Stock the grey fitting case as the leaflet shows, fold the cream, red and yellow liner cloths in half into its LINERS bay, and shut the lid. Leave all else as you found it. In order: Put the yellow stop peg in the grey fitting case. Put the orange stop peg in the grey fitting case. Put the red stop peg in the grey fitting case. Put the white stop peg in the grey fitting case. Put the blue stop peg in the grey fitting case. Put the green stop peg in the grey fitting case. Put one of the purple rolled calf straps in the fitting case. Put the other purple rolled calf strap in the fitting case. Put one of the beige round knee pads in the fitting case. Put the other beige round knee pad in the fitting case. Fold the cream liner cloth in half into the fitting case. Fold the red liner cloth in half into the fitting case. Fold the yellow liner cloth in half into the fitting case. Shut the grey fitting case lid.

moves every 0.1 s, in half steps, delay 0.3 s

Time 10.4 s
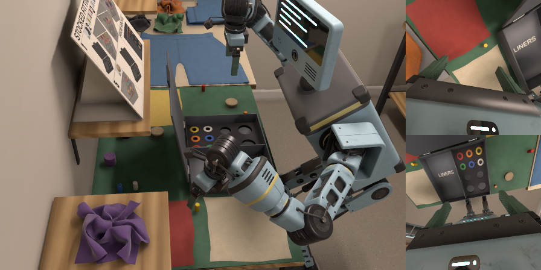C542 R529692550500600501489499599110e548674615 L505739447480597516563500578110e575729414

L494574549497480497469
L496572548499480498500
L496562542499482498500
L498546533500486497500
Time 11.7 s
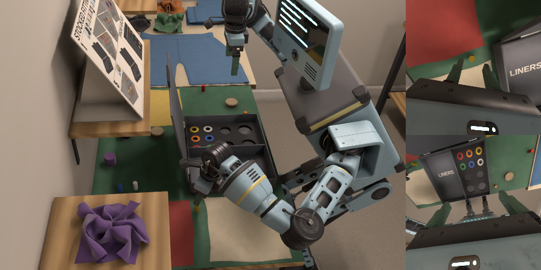C542 R529692550500600501489499599110e548674616 L503765464481598509541500591045e572737416

L498534501
L500518500
L500506500
hold
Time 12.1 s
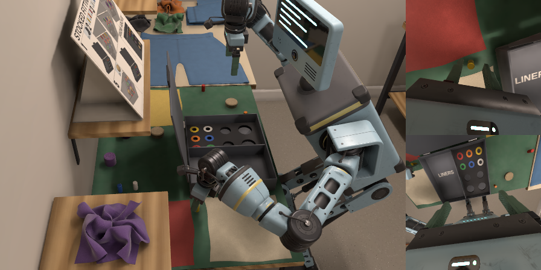C542 R529692550500600501489499599110e548674615 L502775465481598509541500591045e572740416

hold
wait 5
L497498497
L495498494
L496498493
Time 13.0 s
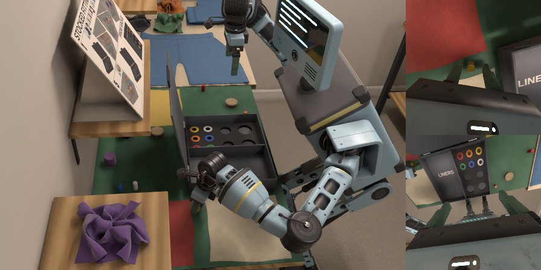C542 R529692550500600501489499599110e548674615 L502777465481598509541500591045e572741416

hold
L500500500
hold
hold
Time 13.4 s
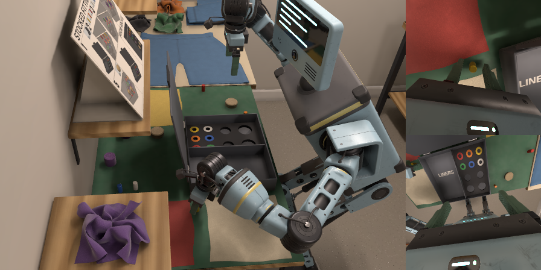C542 R529692550500600501489499599110e548674615 L501777464481598509541500591045e572741416

hold
L500500500500500500495
hold
L500500500500500500495
hold
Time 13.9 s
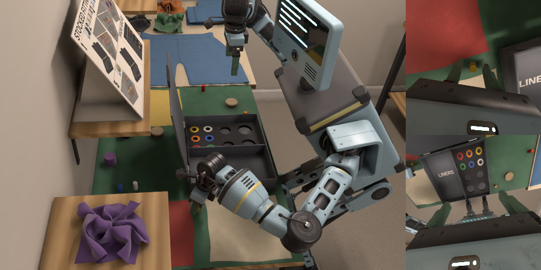C542 R529692550500600501489499599110e548674615 L501777464481598509541500591045e572741416

L500500500500500500495
hold
L500500500500500500495
hold
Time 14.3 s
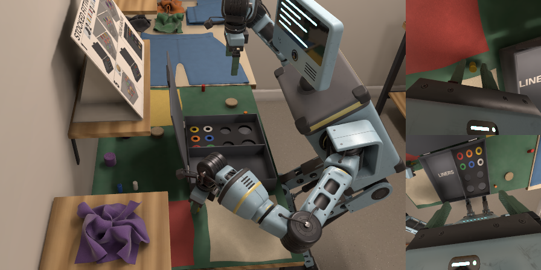C542 R529692550500600501489499599110e548674615 L501777464481598509541500591035e572741416

L500500500500500500495
hold
L500500500500500500495
hold
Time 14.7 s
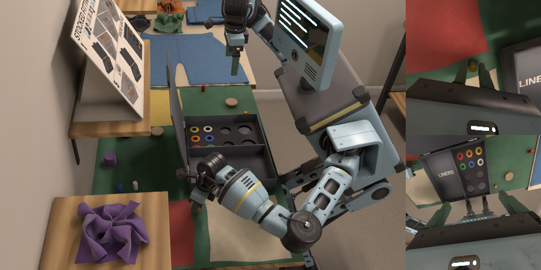C542 R529692550500600501489499599110e548674615 L501777464481598509541500591025e572741416

L500500500500500500495
hold
L500500500500500500495
hold
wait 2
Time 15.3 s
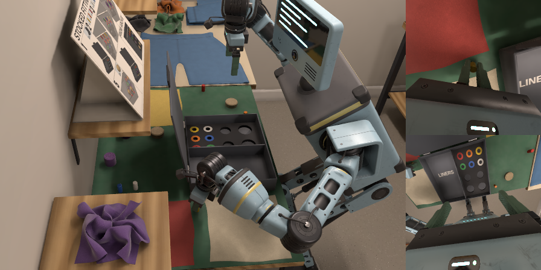C542 R529692550500600501489499599110e548674615 L501777464481598509541500591015e572741416

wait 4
R495506519500500500460 L502476499
R491512539500500503460 L503454500
R490514550500500503460 L505446503
R490516550500500503460 L508448506
R488518551500500503466 L515450511500496500500
R488520554 L521450519500490500500
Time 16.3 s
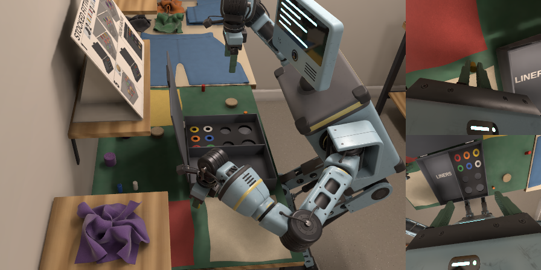C542 R527694556499600500489499599086e547675620 L501770464481598509541500591015e572739416

R486522558e505518556 L531450534500488500500e491472505
R486526561500500503500 L535452549500486500500
R487530563 L530466558500484500500
R485534567500500503500 L520482564502484499500e472478523
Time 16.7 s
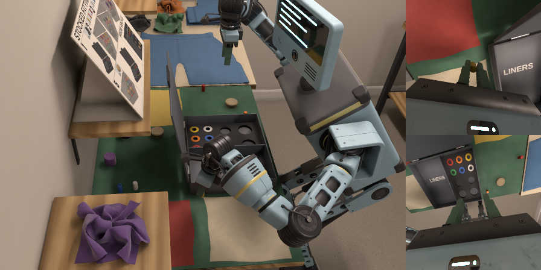C542 R525698567498600500489500599045e546679631 L505759468480598508536500593015e570735417

R484538568501502504500 L511494572502484499500e468470530
R485542570499502506500 L504498580500482500500e458478540
R485546570 L501500588500482500500e450484552
R484548571500500503500 L499500595502482499500e451470559
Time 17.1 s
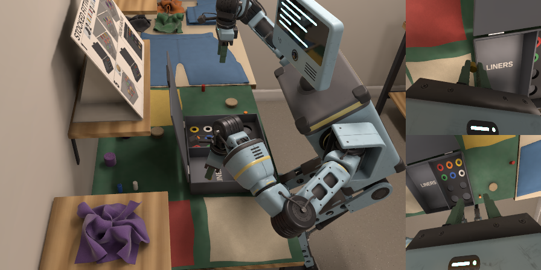C542 R521705582495600500489500599045e548685645 L511753481480598505525500597015e566729421

R484550568501500504500 L497500602502482499500e450462571
R485554567499500506500 L498500606500482500500
R489554564 L496500608501482502500
R488556560499500506500 L493500607501482502500
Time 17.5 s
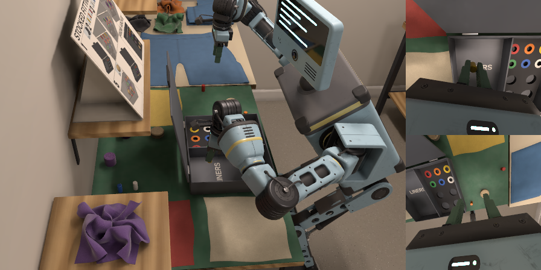C542 R518715597492600499490500599045e552694659 L511753501480598502511500599015e556723432

R489558556e534536544 L492500600501482502500
R490558553501500504500 L493500594500484500500
R490558547499500506500 L489500590500490500500
R490562545499500506500 L484504587501494502500e484490584
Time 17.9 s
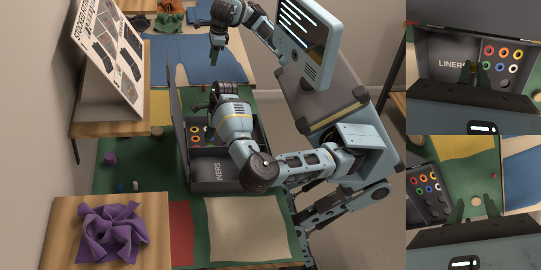C542 R515728611488599499490500599045e557704670 L509753524479598499497500600015e544719451

R492558540499500506500 L479508580e490490579
R494556536 L476510577
R493554532501500504500 L474512569
R493552529 L475516557
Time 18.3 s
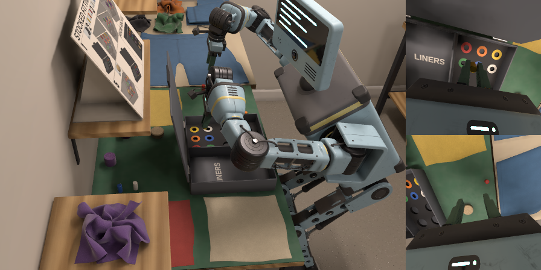C542 R512741621484599498490500599045e565713679 L506753544479598497489500599015e539717471

R495548525500500503500 L481518542
R495546522498500504500 L486522530
R497544521 L490532522
R497540518500500503500 L492542515
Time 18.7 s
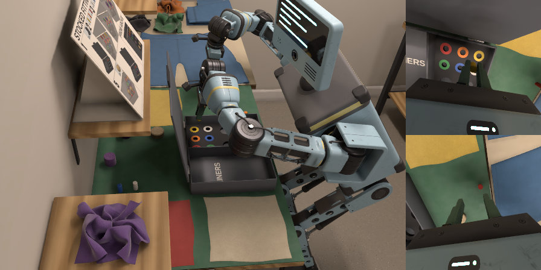C542 R511753628482598498490500599045e571720683 L501756558479598498490500599015e538717487

R496524511 L496530508
hold
hold
hold
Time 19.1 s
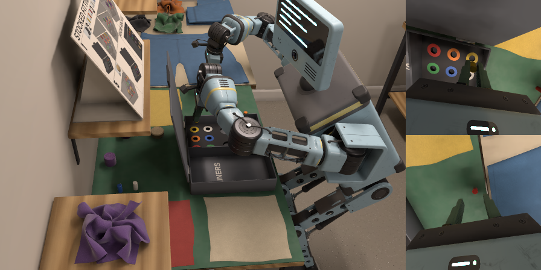C542 R510762632480598498490500599045e576724686 L499764562479598498490500599015e538721492

hold
L496514498
L493528495
R500500500 L493534495
L496530498e499508498
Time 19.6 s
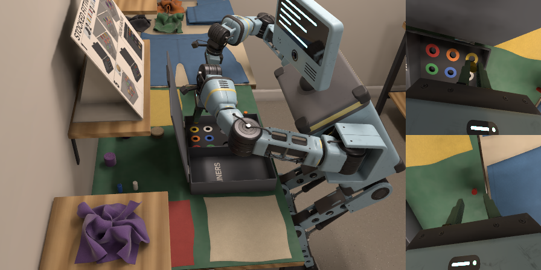C542 R510762632480598498490500599045e576725686 L499764563479598498490500599015e538722493

L500518500
hold
hold
L500500500
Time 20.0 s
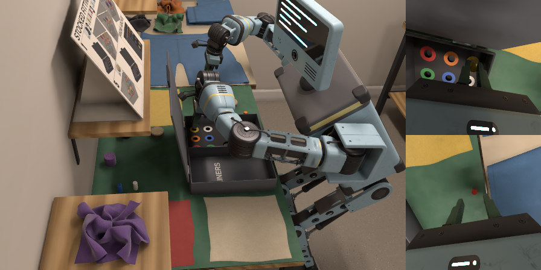C542 R510762632479598498490500599045e576724686 L497771562479598498490500599015e537725492

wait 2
L498502501
L498504501
L498506501
L500508500
L500508500
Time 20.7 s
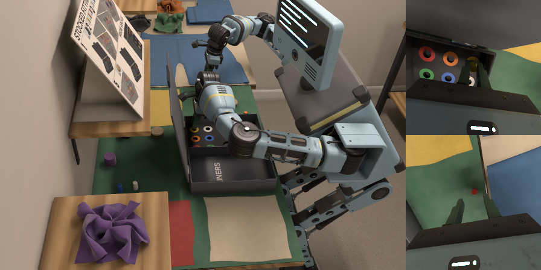C542 R510762632480598498490500599045e576724686 L497771562479598498490500599015e537725492

L499508498
L500510500
L500508500
L500506500
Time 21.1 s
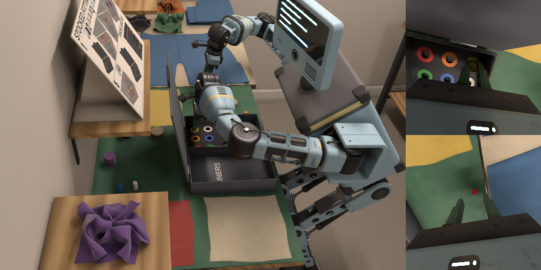C542 R510762632480598498490500599045e576724686 L497773562479598498490500599015e537726492

L500504500
hold
L500502500
hold
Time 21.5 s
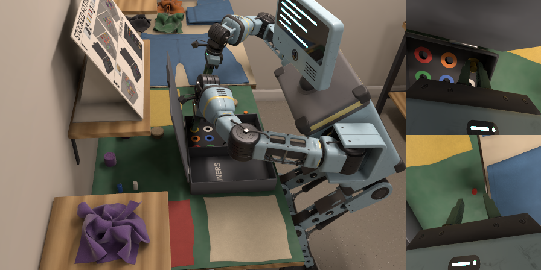C542 R510762632480598498490500599045e576724686 L497775562479598498490500599015e537727492

hold
hold
L500500500499500498510
L500500500499500498507
hold
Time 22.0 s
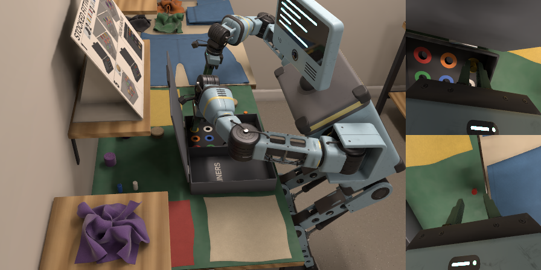C542 R510762632480598498490500599045e576724686 L497775562479598498490500599015e537727492

hold
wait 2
L500474500
L503450500500502500500
L510440502500512500500
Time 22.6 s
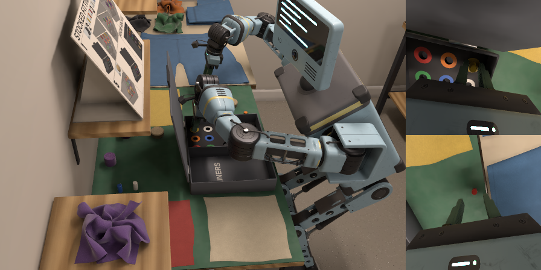C542 R510762632480598498490500599045e576724686 L497775562479598497490500599022e537727492

L518444506500520500500
L526456509500522500500
L530472511500520500500
L521486506500512500500
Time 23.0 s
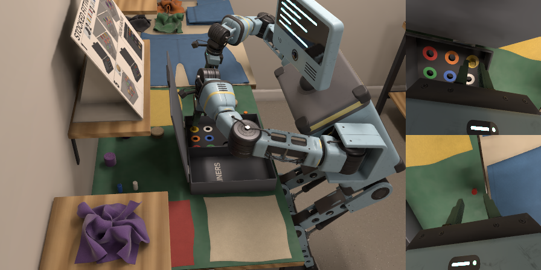C542 R510762632480598498490500599045e576724686 L498766562479598498494500600022e538723492

hold
hold
hold
L509500505500508500520
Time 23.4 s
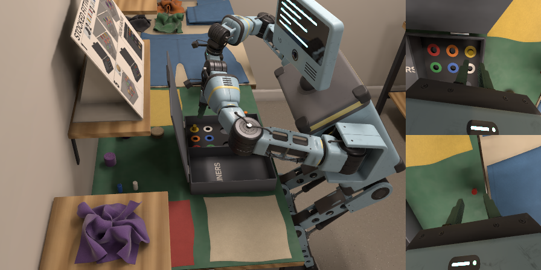C542 R510762632480598498490500599045e576724686 L504759564479598501507500600022e538720491

L519498507500516500500e501494494
L523498509500518500500
L523498509500518500500
L527498511500522500500
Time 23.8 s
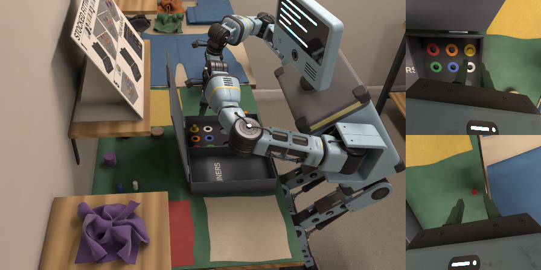C542 R510762632480598498490500599045e576724686 L505759565479598502512500599032e538720491

L532498513500524500500
L534498513500526500500
L536498515500528500500
L540498516500530500500
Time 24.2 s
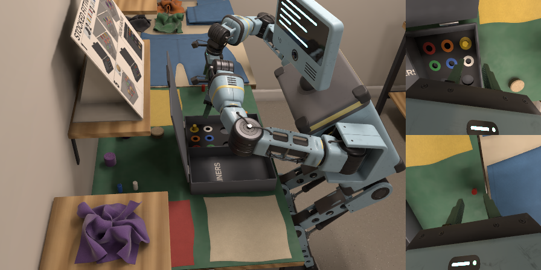C542 R510762632480598498490500599045e576724686 L511759567480598505527500596042e538719490

L544498518499532498500
L546498521499534498500
L548500523500536500500e501498507
L550500523500536500500
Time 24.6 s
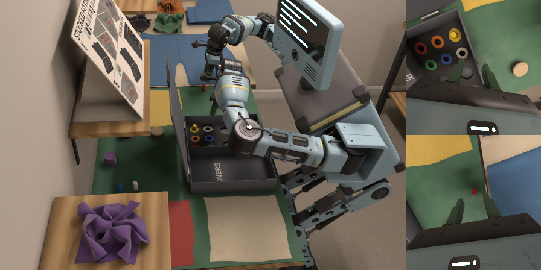C542 R510762632480598498490500599045e576724686 L519758570481598510547500588042e538720490

L549498521500534500500
L548498523502534499500
L546500521502534499500
L544500521500530500500
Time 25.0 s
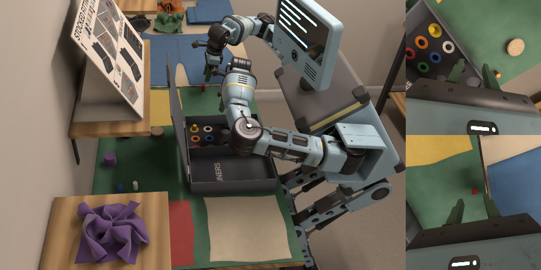C542 R510762632480598498490500599045e576725686 L530758575485598514569501572042e538720492

L542500519500528500500
L538500518500526500500
L535502517500526500500
L533510517499524498500
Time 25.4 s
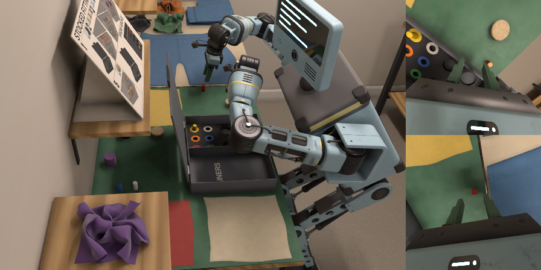C542 R510762632480598498490500599045e576725686 L540758580489598518585500553042e538721495

L530520514499520498500
L527528514500518500500
L524530514501516502500
L516518507500510500500e501502504
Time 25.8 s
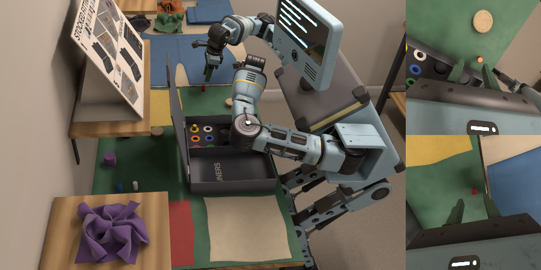C542 R510762632480598498490500599045e576725686 L547760584493598519593500536042e539722499

L507506502e501494502
Le500498500
hold
hold
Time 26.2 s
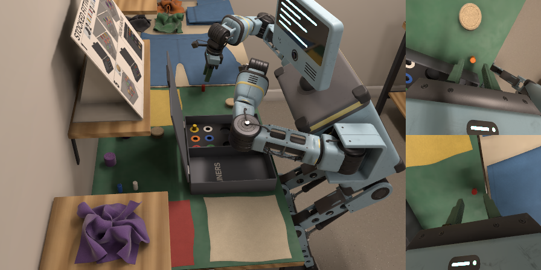C542 R510762632479598498490500599045e576724686 L552764586494598520596500527042e539725501

hold
hold
L498514504
L497528505
L497538505
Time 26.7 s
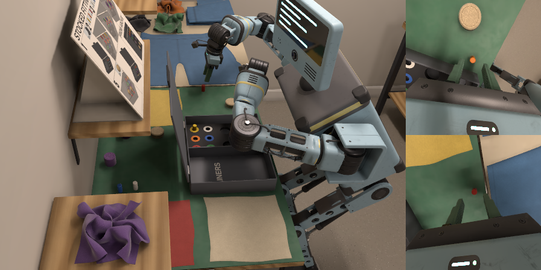C542 R510762632480598498490500599045e576725686 L552764586494598520596500527042e539725501

L498542504
L500540503
L500534500
L499518498
